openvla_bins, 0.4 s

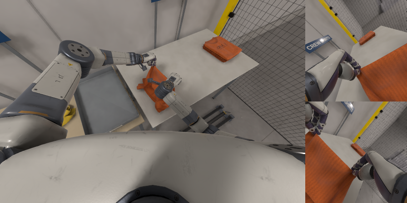R 139 -137 710, 23 10 97, 49 -87 -3, 0, tips 14 41 124, 22 50 126, 5 51 126, -13 47 122, -28 49 109. L 11 -290 788, 32 17 93, -70 71 11, 0, tips 15 -38 124, 22 -50 126, 8 -50 126, -13 -47 121, -28 -49 110. Base. Head 0 63. Camera 1626, 0 -45 -89

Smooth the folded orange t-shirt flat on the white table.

130 127 130 128 129 130 0 128 128 128 128 128 128 128 128 128 128 128 128 128 128 128 130 128 130 128 128 128 0 128 128 128 128 128 128 128 128 128 128 128 128 128 128 128 128 128 128 128 128
